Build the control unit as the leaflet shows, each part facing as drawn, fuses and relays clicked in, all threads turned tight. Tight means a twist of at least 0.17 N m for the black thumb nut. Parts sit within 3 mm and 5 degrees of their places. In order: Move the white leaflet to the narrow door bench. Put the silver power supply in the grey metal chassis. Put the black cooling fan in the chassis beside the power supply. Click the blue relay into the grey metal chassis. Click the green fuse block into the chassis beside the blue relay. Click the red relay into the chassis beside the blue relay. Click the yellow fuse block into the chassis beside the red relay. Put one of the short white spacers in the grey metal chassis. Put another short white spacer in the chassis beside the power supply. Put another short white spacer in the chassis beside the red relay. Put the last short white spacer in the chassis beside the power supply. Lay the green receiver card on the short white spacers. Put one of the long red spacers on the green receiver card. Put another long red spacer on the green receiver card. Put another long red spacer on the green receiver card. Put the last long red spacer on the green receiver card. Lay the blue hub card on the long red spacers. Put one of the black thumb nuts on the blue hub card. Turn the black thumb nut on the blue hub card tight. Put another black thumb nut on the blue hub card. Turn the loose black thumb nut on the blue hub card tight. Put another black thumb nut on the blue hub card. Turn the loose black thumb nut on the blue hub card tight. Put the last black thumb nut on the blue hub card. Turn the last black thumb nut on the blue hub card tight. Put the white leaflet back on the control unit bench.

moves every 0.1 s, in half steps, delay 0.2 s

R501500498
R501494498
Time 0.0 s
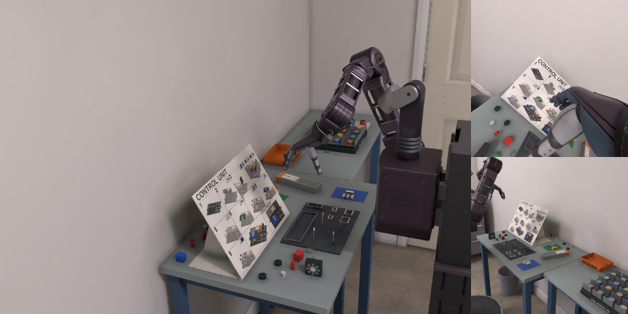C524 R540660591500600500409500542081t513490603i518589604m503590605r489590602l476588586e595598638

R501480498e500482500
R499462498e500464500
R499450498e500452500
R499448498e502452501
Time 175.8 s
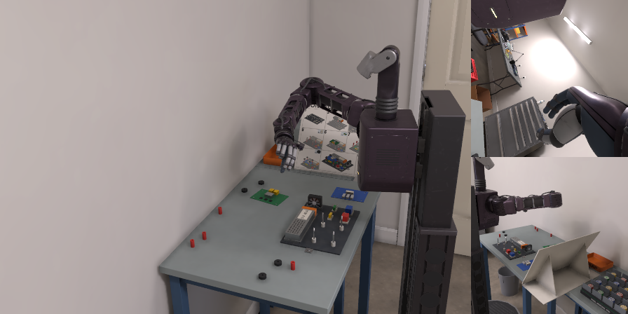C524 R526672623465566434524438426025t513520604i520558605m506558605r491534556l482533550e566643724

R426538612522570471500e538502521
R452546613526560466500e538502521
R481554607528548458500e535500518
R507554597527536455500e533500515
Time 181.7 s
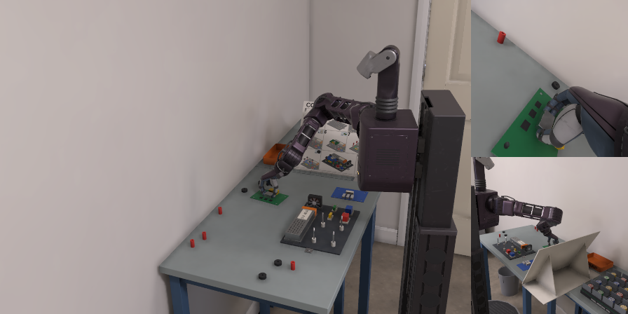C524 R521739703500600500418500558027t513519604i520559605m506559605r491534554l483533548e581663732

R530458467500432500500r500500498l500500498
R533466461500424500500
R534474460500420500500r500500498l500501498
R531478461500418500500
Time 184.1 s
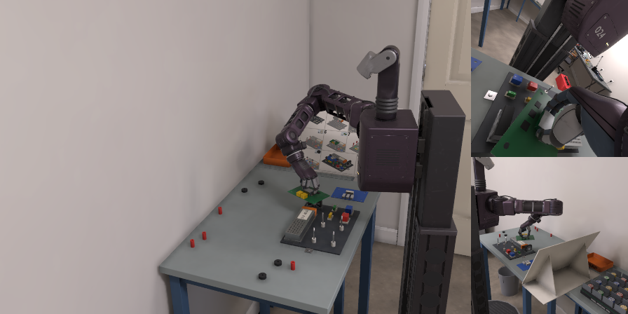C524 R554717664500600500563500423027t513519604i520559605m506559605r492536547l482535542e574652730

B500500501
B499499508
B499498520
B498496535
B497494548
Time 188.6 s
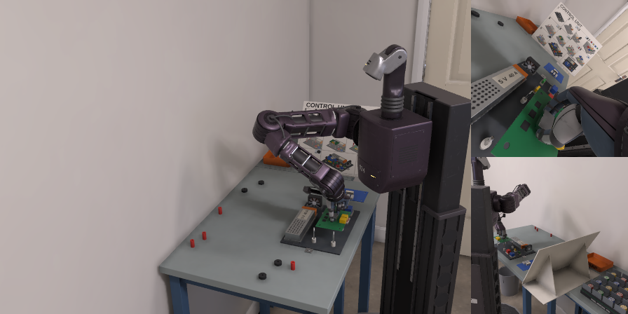C524 R570721625500600500543500590027t513519604i520559605m506559605r492536547l482535542e518644637

R485512508
R488512505
R494510500
R498508499
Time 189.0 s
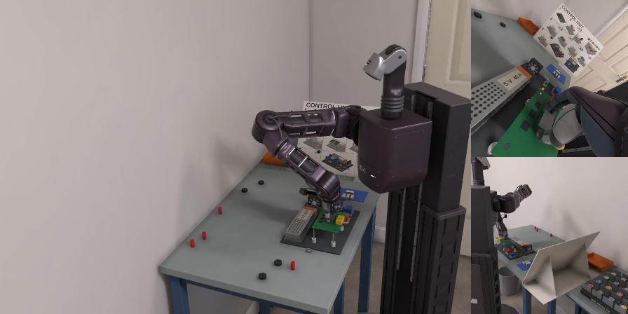C524 R567723627500600501543499590027t513519604i520559605m506559605r492536547l482535542e518645640

hold
hold
hold
R502502499
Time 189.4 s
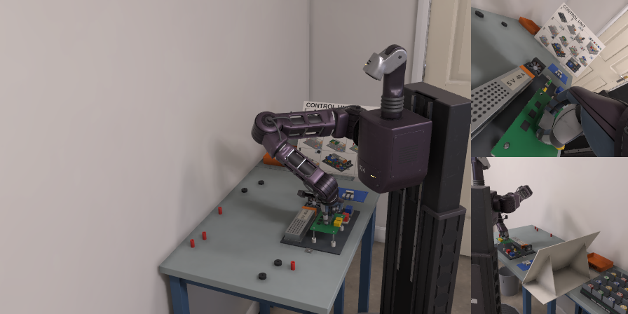C524 R566725627499600501543499590027t513519604i520559605m506559605r492536547l482535542e517646641

R502506499t503518495i500491498m498492497r500501500
R502510499
R502512499
R502510499
R502508499
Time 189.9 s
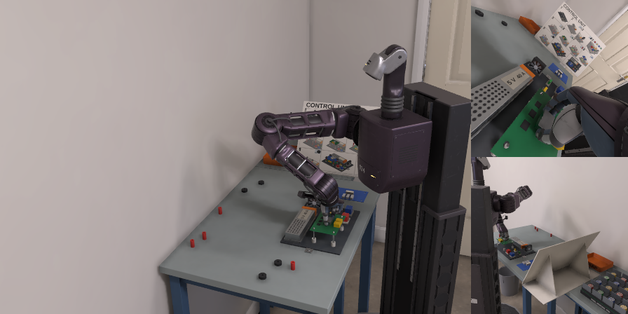C524 R566726627499600501543499590027t514519604i521559605m504559605r492536547l482535542e517647640

hold
hold
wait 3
R499504498500496500500
R499502498500494500500t501518495m500493498
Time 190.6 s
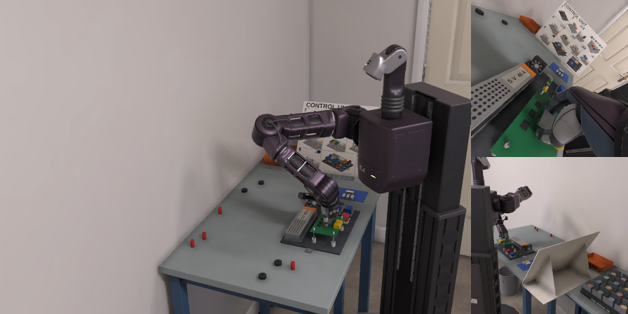C524 R566727627499600501543500590027t514519604i521559605m504559605r492536547l482535542e517648640

R499502496
hold
R503498497500502500500
R505498497500506500500
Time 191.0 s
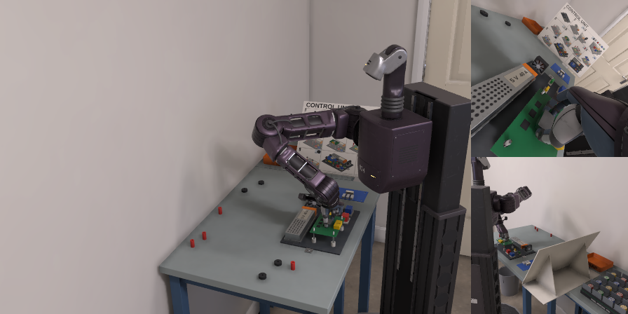C524 R566728627499600501541500591027t514520604i521559605m504559605r492536547l482535542e517649639

R504498499
R501500502
R499500502500498500500
R498500499
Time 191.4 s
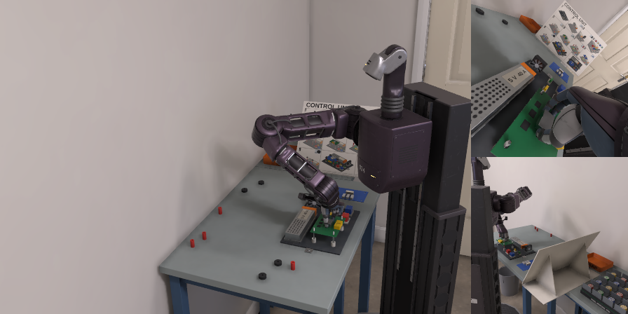C524 R566728627499600501543500590027t513520604i521559605m504559605r492536547l482535542e517649640

R501500496500498500500
R503502497
Rt500517496
hold
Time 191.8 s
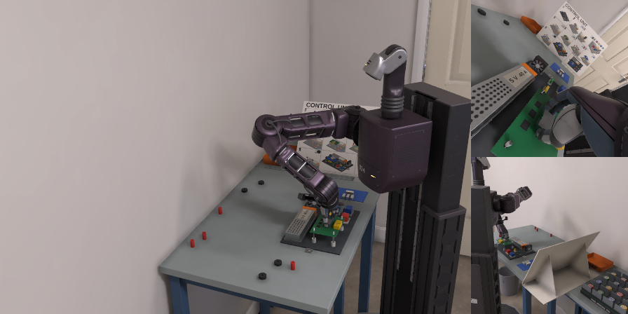C524 R566728627499600501542500591027t514520604i521559605m504559605r492536547l482535542e517649640

hold
R502506499
R502512499
R502524499
R502530499e503520488
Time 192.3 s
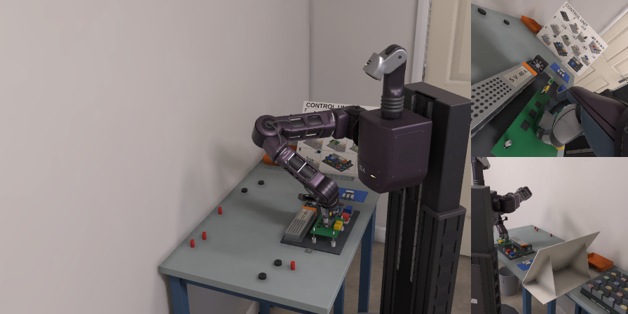C524 R566729627499600501542500591027t513519604i521559605m504559605r492536547l482535542e517649640

R501528498
R501518498
R502508501
hold
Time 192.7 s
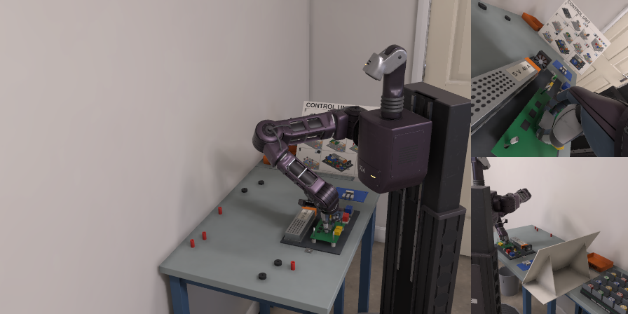C524 R566734627499600501542499591027t513520604i521559605m504559605r492536547l482535542e518653638

R502500499
hold
hold
Rt500509498i499495499m500496499
Rt499500500i500499500m500499500
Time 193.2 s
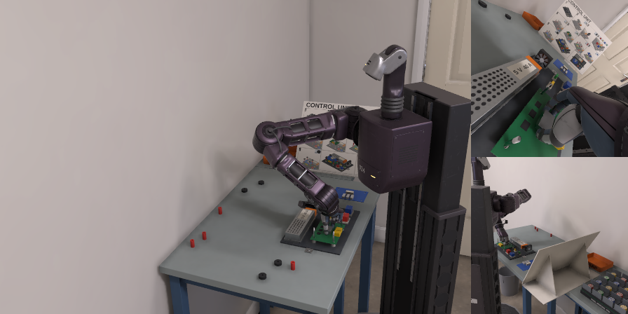C524 R566735627499600501542500591027t513520604i521559605m504559605r492536547l482535542e518654638

Rt500498500i500502500m500502500
Rt500496500i500504500m500505500
Rt500493500i500508500m500508500r500500501l500500501
Rt500493500r500498505l501498504
Rt500494500i499504500m501503500r500499503l500499503
Rt500497500m501501500r500498505l500499505
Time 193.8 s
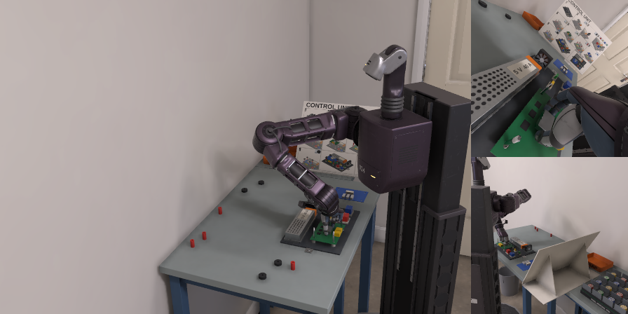C524 R566735627499600501542500591036t513515605i521564606m504564605r492536547l482535543e518654638

Rt500501500i499500500r500499504l500499503
Rr500499504l501499503
R500490500l501500502
R500468500
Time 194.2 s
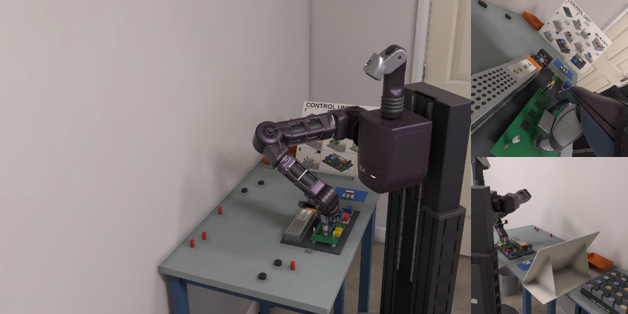C524 R566735627499600501542500591045t513510605i520567606m505567605r492534553l482533548e518654638

R492442500500510500500l500500501
R473416499500528500500e495416555
R445420497500550500500e498408582
R415446493500568500500e498436605
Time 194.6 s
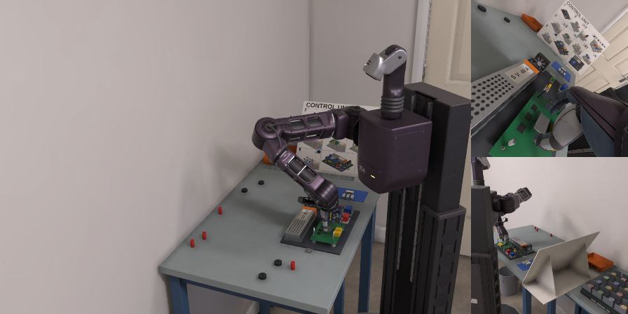C524 R565729627499600501544500590043t513511605i520567606m505567605r492534555l482533550e517649640

R400476493501580498500e500478612
R396492494500586500500e503500602
R402500494500586500500e505516588
R408502494500586500500
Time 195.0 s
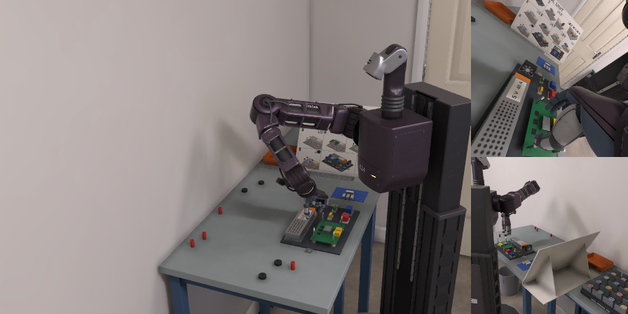C524 R550718626500600501577499564043t513511605i520567606m505567605r492534555l482533550e517637659

R412502495502586501500
R416502496501586502500
R419502494499586502500
R419502494499586502500e513526551
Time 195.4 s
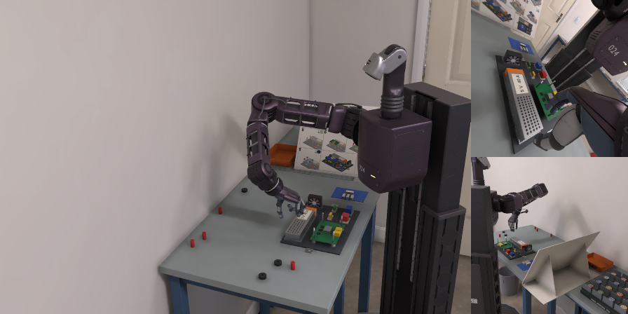C524 R531718625501600501600499509043t513511605i520567606m505567605r492534555l482533550e518641675

R421500495499584502500e514540554
R422500495499584502500
R422500497499586502500
R421502495501586502500
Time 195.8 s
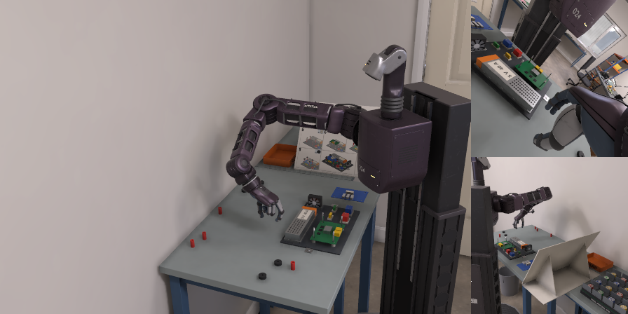C524 R515718624501600500588499452043t513511605i520567606m505567605r492534555l482533550e520646685

R421502493501586502500
R419502492499586502500
R419500494499586502500
R417500494499586502500
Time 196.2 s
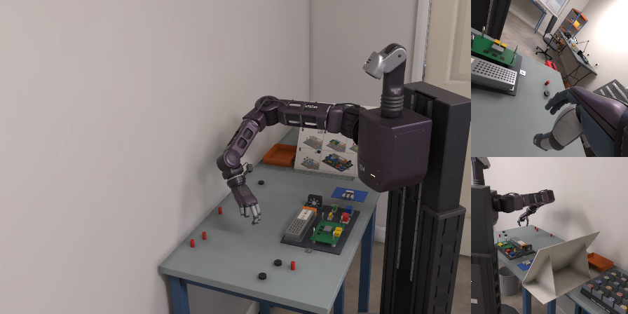C524 R498719624501600501546500411043t513511605i520567606m505567605r492534555l482533550e522649691

R415500493499586502500e496492491
R411502492501586502500e491492479
R407502493501586502500e485492465
R401506491501584502500e482500453
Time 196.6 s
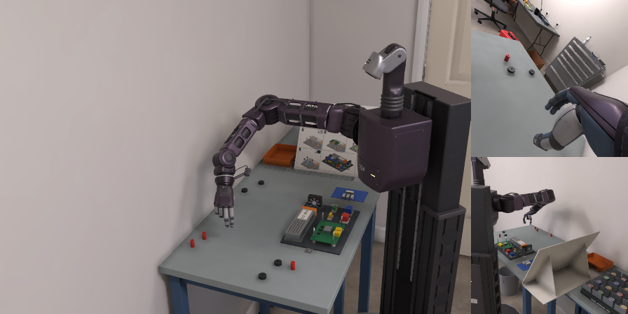C524 R481719623501600500488500401043t513511605i520567606m505567605r492534555l482533550e522648691

R405514491499576502500e480510445
R416524489499566502500e479524440
R440530492501550502500e485526450
R466532495503534503500e489524464
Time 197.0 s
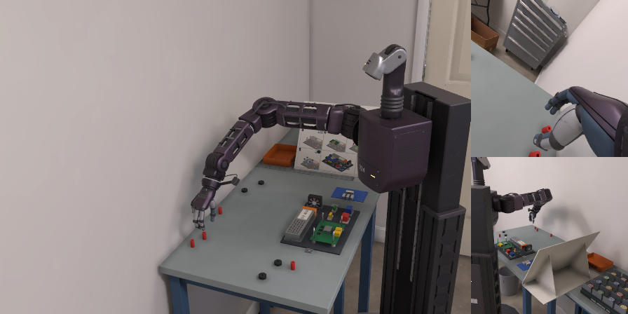C524 R462721622501600500436500423043t513511605i520567606m505567605r492534555l482533550e519649682

R488524497501520502500
R499514496
hold
hold
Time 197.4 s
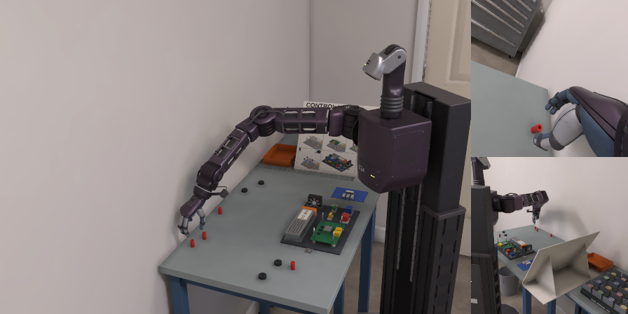C524 R453727621501600500418500443043t513511605i520567606m505567605r492534555l482533550e517653675

hold
hold
hold
R505496497
hold
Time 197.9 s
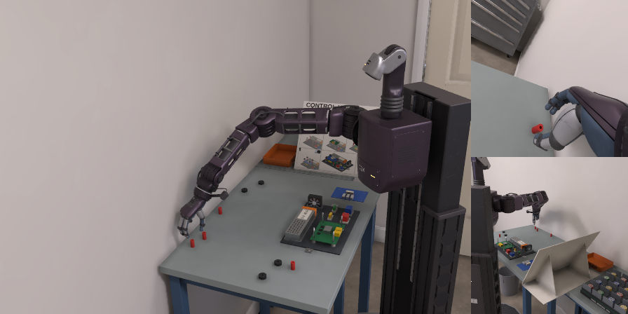C524 R453727621500600500418500443043t513511605i520567606m505567605r492534555l482533550e517653674

hold
hold
R498504501t500505500i500495500m500495500
R495510505
R490522508t500505500i500495500m500495500
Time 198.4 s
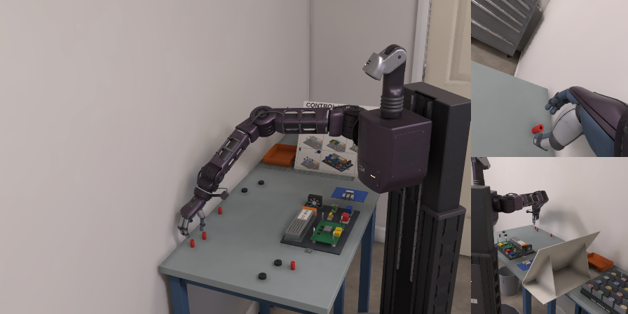C524 R453727621500600500418500443043t513511605i520567606m505567605r492534555l482533550e517653674

R489532509t500504500i500496500m500496500
R492538506t500505499i500497499
R498536501t500502500i500498500
R501528498t500506499i500496499m500497499l500500499
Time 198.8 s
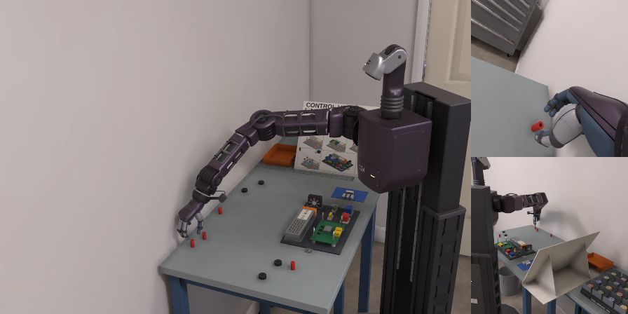C524 R451731622500600500418500443032t513517605i520561606m505561605r492534555l482533550e517657673

R502518499t499499500i500501500m500499500l501500500
Rt499499500i500501500m500501500l501500500
Rm500501500l500500501
Rm500501500
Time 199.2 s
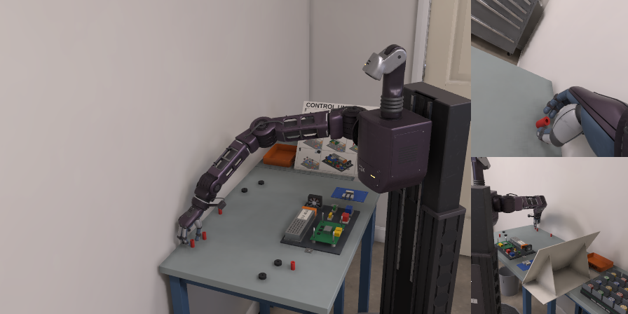C524 R450737623500600500418500443024t513521604i520558605m505558605r492534555l482533550e517662672

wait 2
Rt500505500i500496500m500496500
hold
Ri500496500m500495500
Rt500504500i500496500m500495500
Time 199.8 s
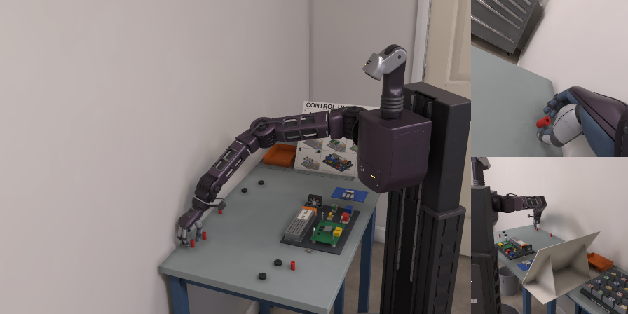C524 R450737623500600500418500443024t512521604i520558605m505558605r492534555l482533551e517662671

Ri500496500m500495500
Rt500503500i500496500m500495500
Rt500504500i500495500m500495500
Rt500504500i500495500m500495500
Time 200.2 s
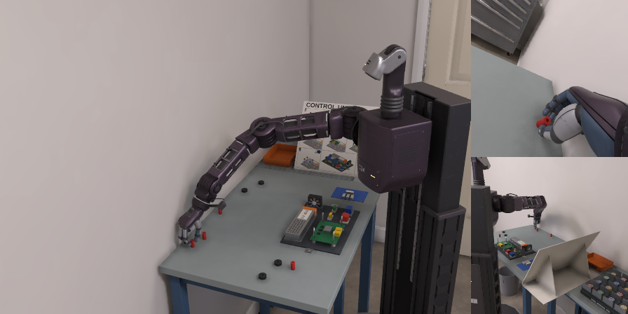C524 R450737623500600500418500443014t513526604i520553605m505552605r492534555l482533551e517662671

Rt500504500i500495500m500495500
Rt500501500i500499500m500499500
Rt501506498i499498499m500498499l500500499
Rt501511496i499497498m500497497r500500497l501500498
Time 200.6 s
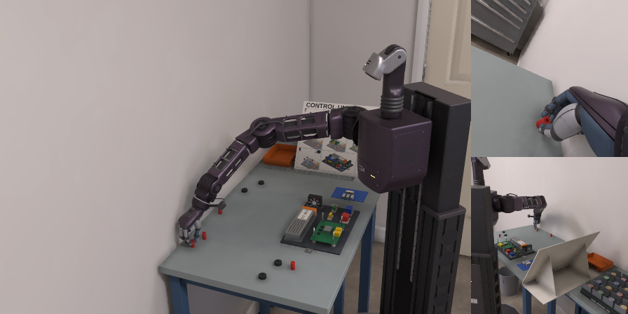C524 R450737623500600500418500443008t513528605i520549606m505547606r492534555l482533551e517662671

R504490499502498501500t501510497
R506470500500494500500i499495498m499495498l501500498
R530450498500482500500r500500498l500500498
R568440494500462500500r500500498l500500498e514452564
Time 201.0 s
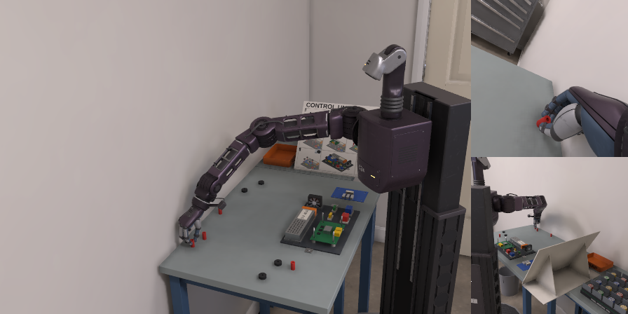C524 R451736623500600500418500443006t513530604i520549605m506548605r492534553l483533549e517662672

R605444489500444500500t500509497r500500498l500500498e519458576
R626456487500430500500e524476577
R635468485501422498500r500500498l500500498e527494569
R635474485501416498500e527508559
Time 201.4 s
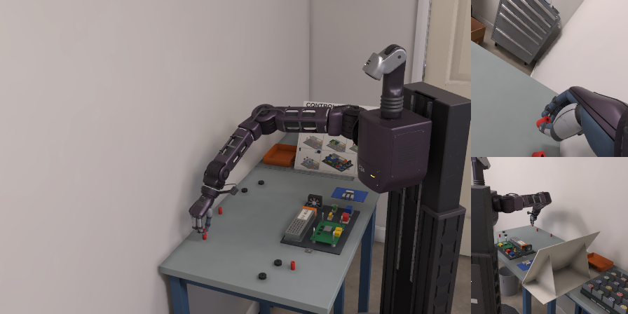C524 R464726622500600500437500422006t513530604i520549605m505547605r492534551l482533546e519654682

R633478485499414498500e523512546
R628480485499412498500r500501499l500501499e515510529
R626482487501412498500
R622482486501414498500
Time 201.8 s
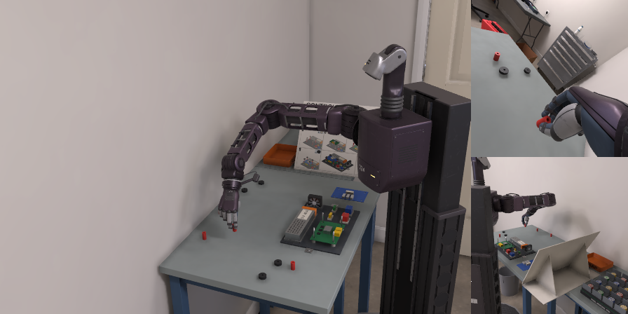C524 R490721619500600500488500401006t513530604i520549605m505547605r492534549l482533545e524654694

R620482487501414498500t499508498r499501499l500501499
R622482486501412498500
R624482486501412498500e485498471
R626480487501412498500e481490464
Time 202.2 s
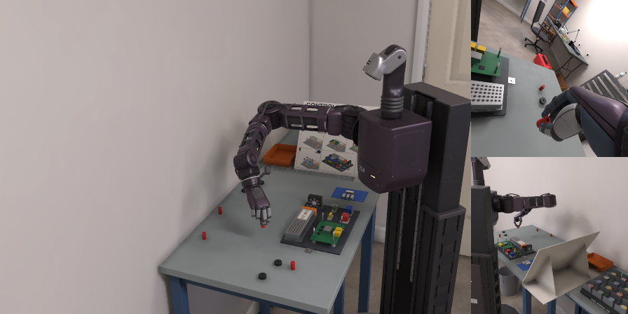C524 R513717617499600500545501411006t512529604i520549605m505547605r492535548l482534544e524655695

R630480486501412498500t500509497r500501499e477494448
R635480485501414498500e474494437
R635482485501418498500e472494420
R633488485501424498500
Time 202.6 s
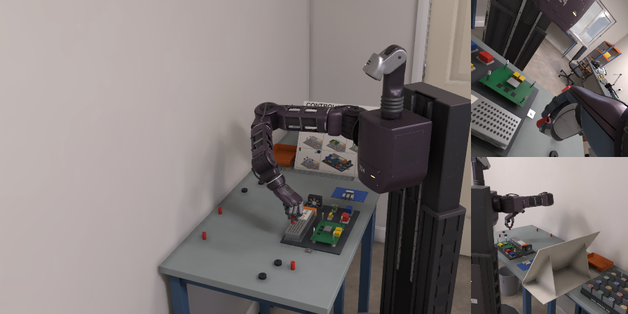C524 R538714615499600500587501451006t512529604i520549605m504547605r491536547l482535543e521654689

R620502487501436498500
R598520490501450498500
R564534495501468498500
R532538496501484498500
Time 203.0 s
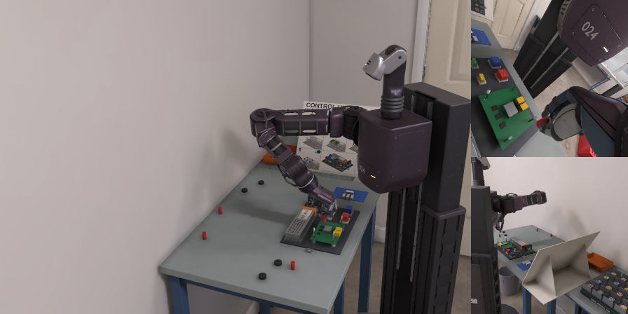C524 R562713612499600500600501497006t512529604i520549605m504547605r491536547l482535543e516654672

R511528499500494500500
R502514499
hold
hold
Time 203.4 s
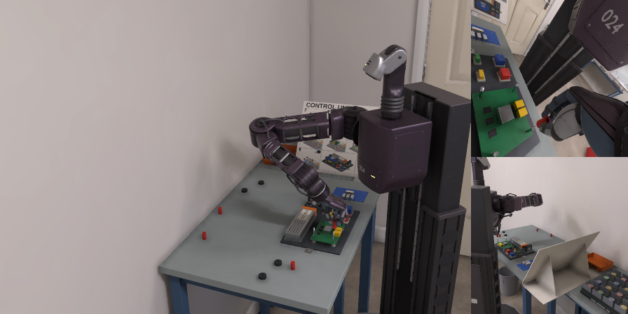C524 R568719612500600501600500508006t512529604i520549605m504547605r491536547l482535543e515659663

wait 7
R501502498
hold
hold
hold
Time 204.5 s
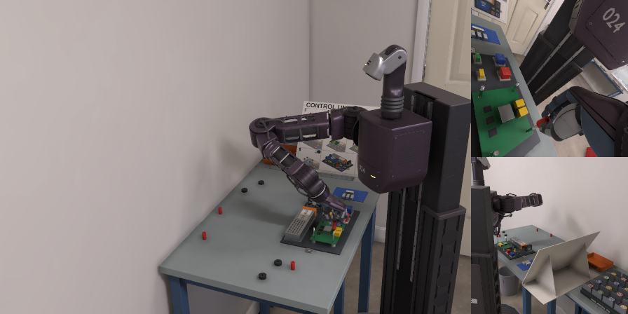C524 R568719612500600501600500508006t512529604i520549605m504547605r491536547l482535543e515659663

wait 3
R502502501
R500504500498500499500e501498502
R500508500497500497500e500498506
R499510498497500497500e500504508
R499512498
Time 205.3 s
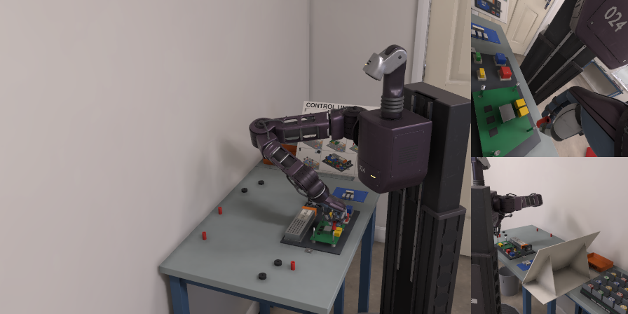C524 R568720612500600500600500508006t512529604i520549605m504547605r491536547l482535543e515659663

R501512498498500499500
R501510498
R501506498
R501504498
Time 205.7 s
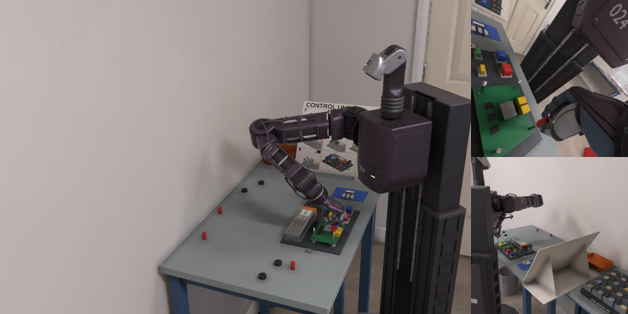C524 R567722612502600498600499508006t512529604i520549605m504547605r491536547l482535543e516661664

R502502499
hold
hold
R502502499
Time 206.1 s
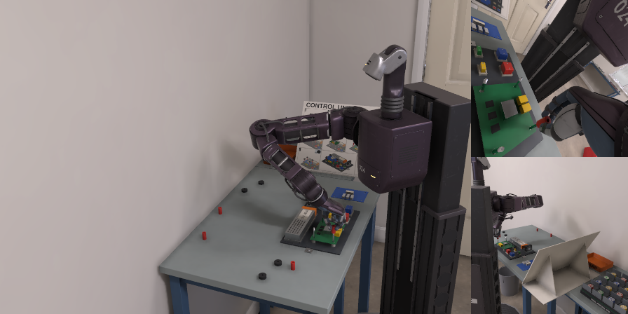C524 R567723612502600498600499508006t512529604i520549605m504547605r491536547l482535543e516661664

R502506501
R502510501
R502512499
R502512499
R502508499
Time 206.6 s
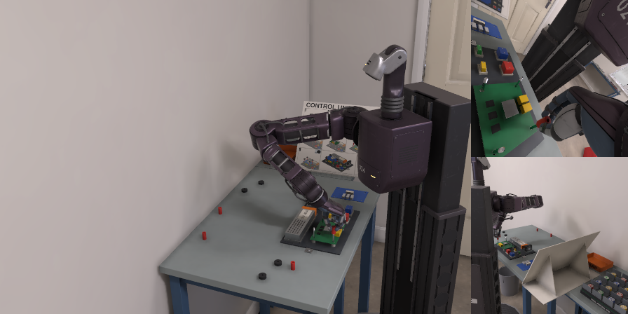C524 R567724612501600498600499508006t512529604i520549605m504547605r491536547l482535543e516662664

hold
R501502498
hold
hold
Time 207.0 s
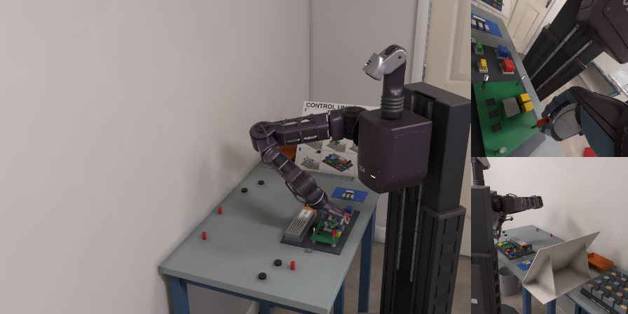C524 R568726612502600498600499508006t512529604i520549605m504547605r491536547l482535543e516663664

hold
R502504501
R502512501
R502522499i499496499m501495497
R502528499
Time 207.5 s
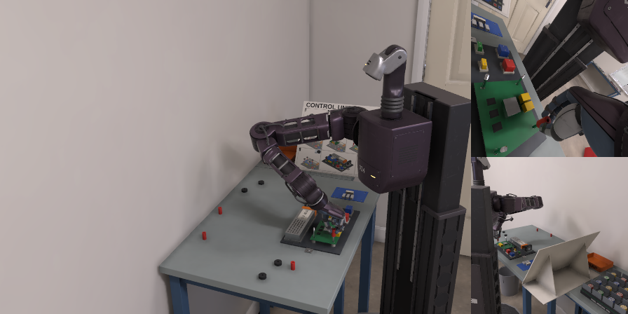C524 R567727612501600498600499508006t512529604i520549605m504547605r491536547l482535543e516664664

R502526499
R501518498
hold
hold
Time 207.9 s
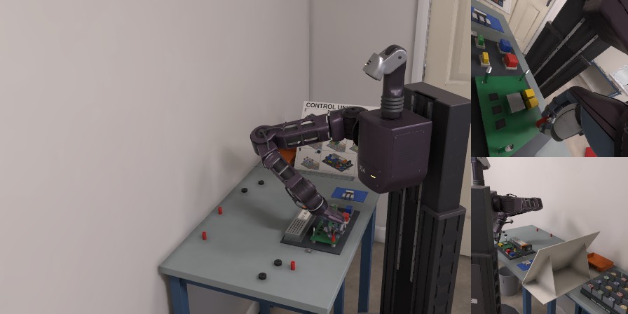C524 R568732612502600498600499508006t512529604i519549605m506547605r491536547l482535543e516667664

R502502499
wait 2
Rt500505499i500498500m499497499
Rt500501500i500499500m500499500
Rt500498500i500502500m500502500
